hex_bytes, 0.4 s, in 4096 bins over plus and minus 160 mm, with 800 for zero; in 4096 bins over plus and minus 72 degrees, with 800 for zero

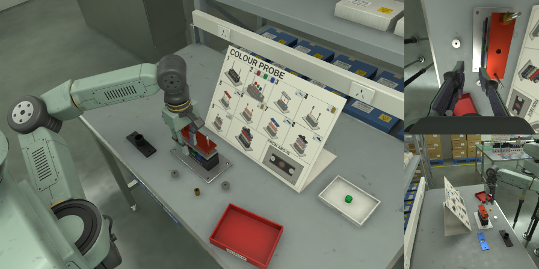R -120 675 620, 0 100 0, 75 0 66, 28. Base. Camera 820, -8 72 69, 99 11 0

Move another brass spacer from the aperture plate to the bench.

B3DA08685800800800C52800800800
